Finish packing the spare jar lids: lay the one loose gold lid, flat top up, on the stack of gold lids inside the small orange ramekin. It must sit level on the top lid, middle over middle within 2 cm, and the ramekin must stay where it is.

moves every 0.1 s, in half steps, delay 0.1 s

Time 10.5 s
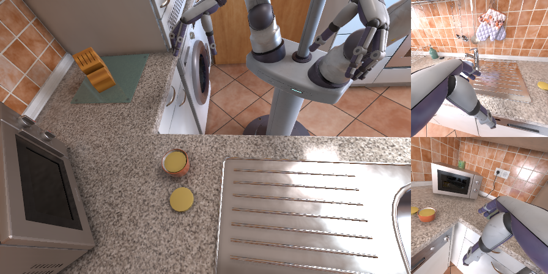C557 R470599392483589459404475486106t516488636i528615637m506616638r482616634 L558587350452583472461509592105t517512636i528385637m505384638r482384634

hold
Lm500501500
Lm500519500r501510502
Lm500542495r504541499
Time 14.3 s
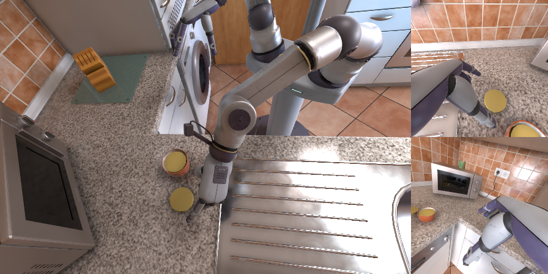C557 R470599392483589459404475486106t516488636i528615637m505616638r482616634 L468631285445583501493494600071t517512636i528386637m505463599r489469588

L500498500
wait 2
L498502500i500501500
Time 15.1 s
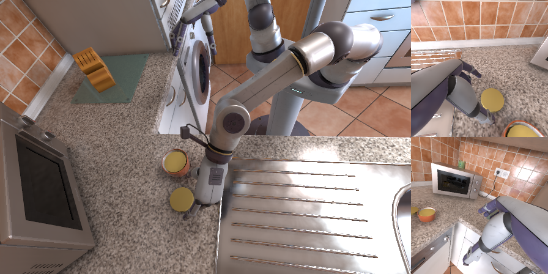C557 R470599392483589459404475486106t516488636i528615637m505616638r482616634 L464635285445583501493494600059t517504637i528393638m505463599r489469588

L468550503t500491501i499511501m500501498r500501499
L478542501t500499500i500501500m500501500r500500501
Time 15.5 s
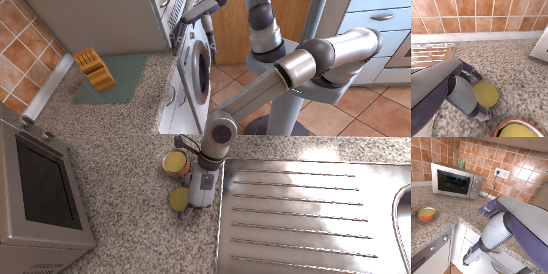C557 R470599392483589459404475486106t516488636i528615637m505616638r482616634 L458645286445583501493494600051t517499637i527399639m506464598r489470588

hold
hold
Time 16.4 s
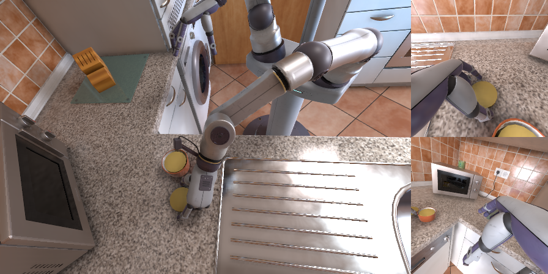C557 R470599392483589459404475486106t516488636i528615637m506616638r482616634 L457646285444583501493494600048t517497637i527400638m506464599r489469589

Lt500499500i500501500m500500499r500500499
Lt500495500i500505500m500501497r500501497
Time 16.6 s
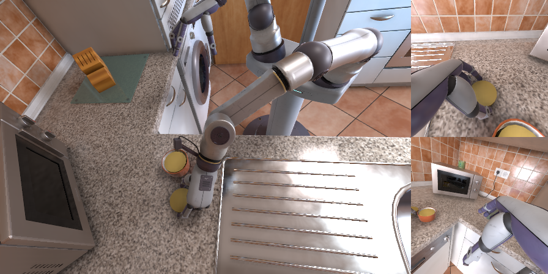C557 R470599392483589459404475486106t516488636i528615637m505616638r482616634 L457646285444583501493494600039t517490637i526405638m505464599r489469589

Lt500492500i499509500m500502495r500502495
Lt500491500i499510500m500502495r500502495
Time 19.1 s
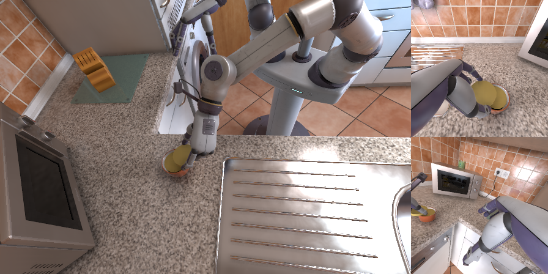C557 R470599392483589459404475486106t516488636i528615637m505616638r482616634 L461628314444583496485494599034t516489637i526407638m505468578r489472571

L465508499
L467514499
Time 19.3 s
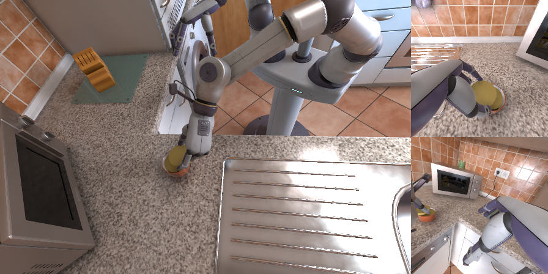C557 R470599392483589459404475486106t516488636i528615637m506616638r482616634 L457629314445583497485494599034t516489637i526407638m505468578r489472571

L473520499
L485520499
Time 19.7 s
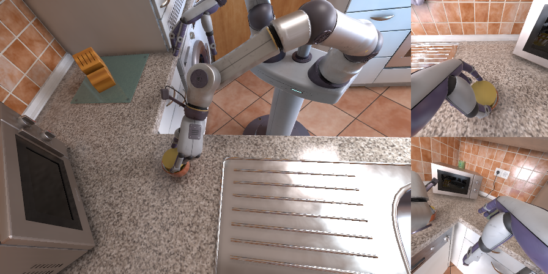C557 R470599392483589459404475486106t516488636i528615637m506616638r482616634 L452633314445583496485494599034t516489637i526407638m506468578r489472571

L500508500
L500502500
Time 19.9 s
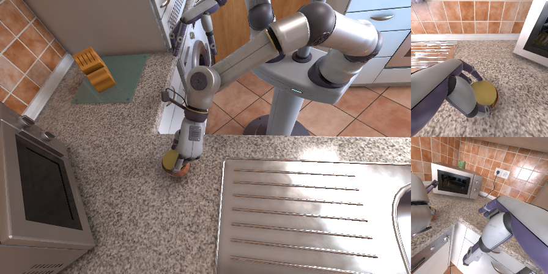C557 R470599392483589459404475486106t516488636i528615637m505616638r482616634 L451635314445583496485494599034t516489637i526407638m505468578r489472571

hold
hold
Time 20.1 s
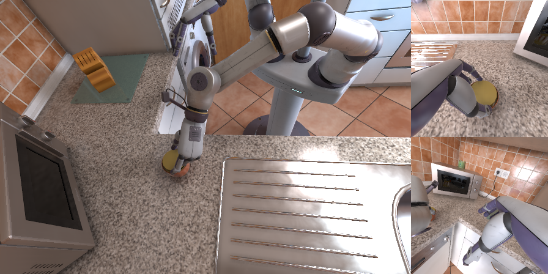C557 R470599392483589459404475486106t516488636i528615637m505616638r482616634 L451635314445583496485494599034t517489637i526407638m506468578r489472571

hold
hold
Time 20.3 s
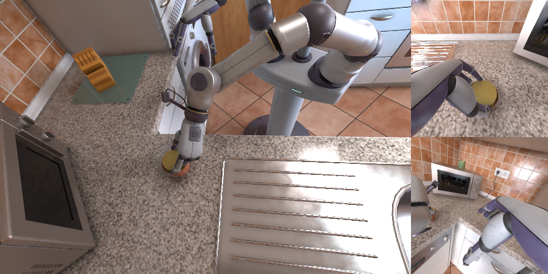C557 R470599392483589459404475486106t516488636i528615637m506616638r482616634 L451635314445583496485494599034t518489637i526407638m505468578r489472571

Lt500495500i499505500
Lt499500500i500501500
Lt500501500i500499500
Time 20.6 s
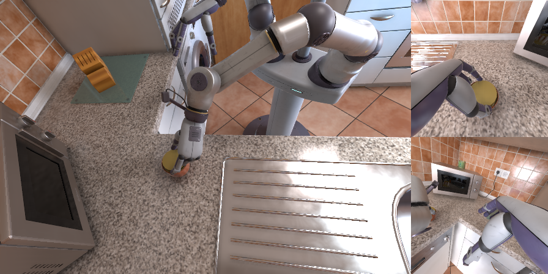C557 R470599392483589459404475486106t516488636i528615637m505616638r482616634 L451635314445583496485494599035t517489637i526407638m506468578r489472571

Lt500502500i500498500
Li500498500
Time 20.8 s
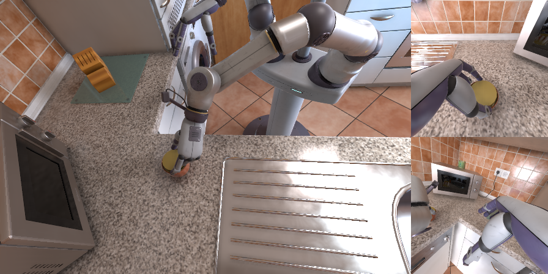C557 R470599392483589459404475486106t516488636i528615637m506616638r482616634 L451635314445583496485494599037t517491637i526406638m506468578r489472571

Lt500503500i500497500
Lt500508500i501493500m500499508r500500507
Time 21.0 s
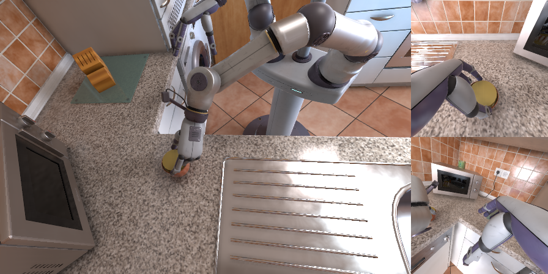C557 R470599392483589459404475486106t516488636i528615637m506616638r482616634 L451635314445583496485494599038t517491637i527405638m506468578r489472571

Lm500498510r500499510
Lm500498510r500499510
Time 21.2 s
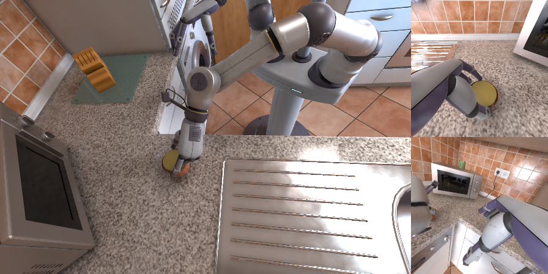C557 R470599392483589459404475486106t516488636i528615637m505616638r482616634 L451635314445583496485494599045t517496637i527401638m506468582r489472574

Lm500497510r500498510
L500494500m500497509r500498508
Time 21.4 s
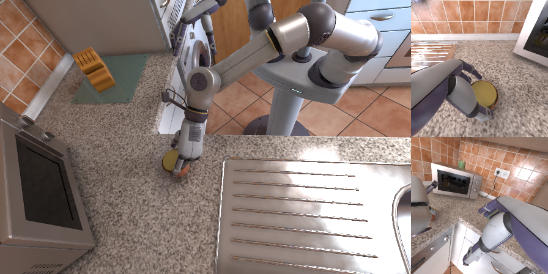C557 R470599392483589459404475486106t516488636i528615637m505616638r482616634 L451635314445583496485494599050t517499637i527398638m506466589r489471581

L502482500m500498508
L507462503500500502500r500499503
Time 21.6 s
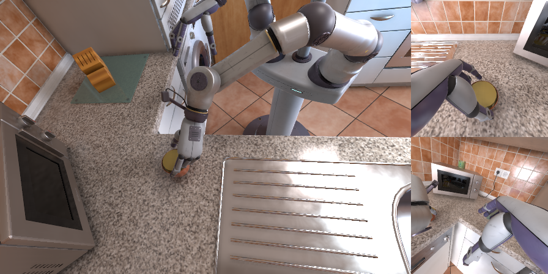C557 R470599392483589459404475486106t516488636i528615637m505616638r482616634 L451634314445583496485494599051t517499637i527398638m506464595r489470586

L514442509498500502500
L528430517498500502500
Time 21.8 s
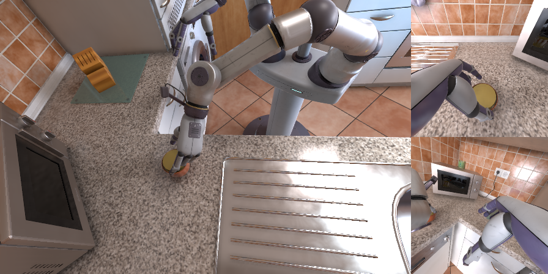C557 R470599392483589459404475486106t516488636i528615637m506616638r482616634 L452629314444583496485494599051t517499637i527398638m506464598r489469588

L542426526498500502500
L551428530499500504500
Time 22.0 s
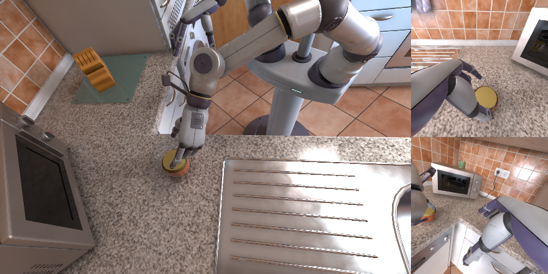C557 R470599392483589459404475486106t516488636i528615637m505616638r482616634 L456621317443582496485495599051t517499637i527398638m506464598r489469588

L552442532498500502500
L547454529498500502500
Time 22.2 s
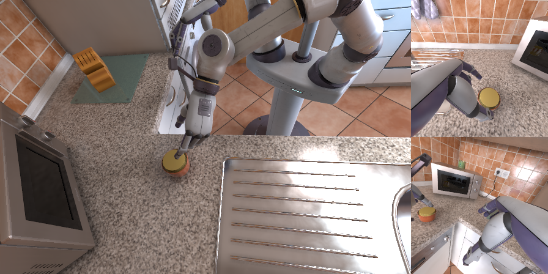C557 R470599392483589459404475486106t516488636i528615637m505616638r482616634 L462613320441581495485495599051t517499637i527398638m505464598r489469588

L535470521
L521484512
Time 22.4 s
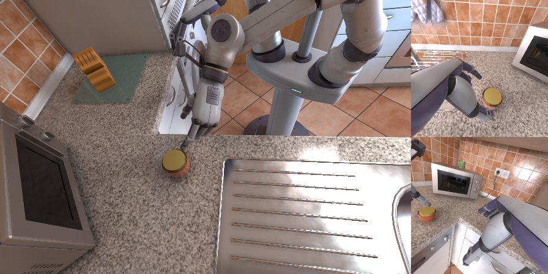C557 R470599392483589459404475486106t516488636i528615637m505616638r482616634 L467609323440580494485496599051t517499637i527398638m505464598r489469588

L509494504
hold
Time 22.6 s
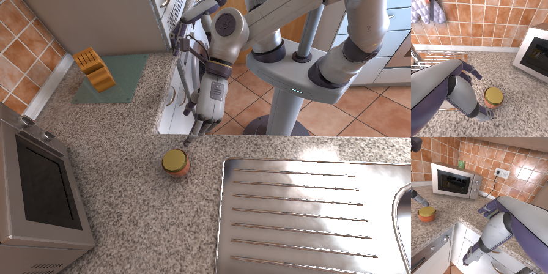C557 R470599392483589459404475486106t516488636i528615637m505616638r482616634 L468607324441580494485496599051t517499637i527398638m506464598r489469588

L500500500
hold
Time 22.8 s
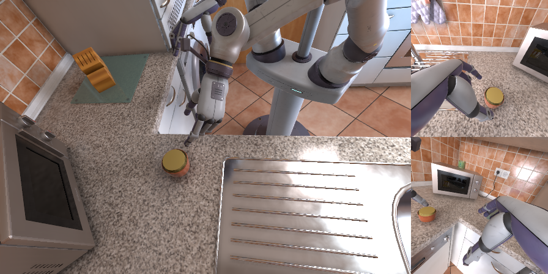C557 R470599392483589459404475486106t516488636i528615637m506616638r482616634 L469607324441580494485496599051t517499637i527398638m506464598r489469588

hold
hold
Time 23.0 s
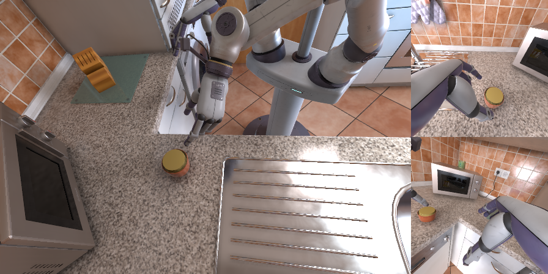C557 R470599392483589459404475486106t516488636i528615637m506616638r482616634 L468607324441580494485496599051t517499637i527398638m506464598r489469588

hold
hold
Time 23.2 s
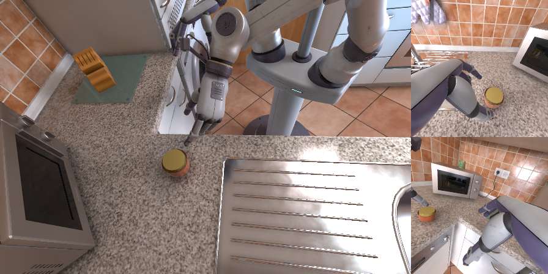C557 R470599392483589459404475486106t516488636i528615637m506616638r482616634 L468607324441580494485496599051t517499637i527398638m505464598r489469588

hold
hold
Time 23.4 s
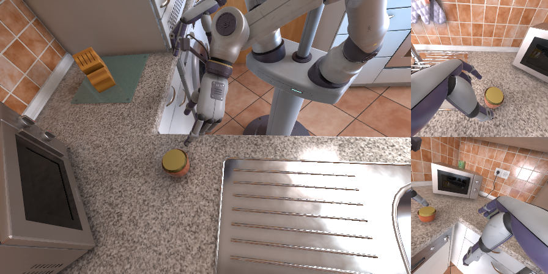C557 R470599392483589459404475486106t516488636i528615637m505616638r482616634 L468607324441580494485496599051t517499637i527398638m506464598r489469588

hold
hold
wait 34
done
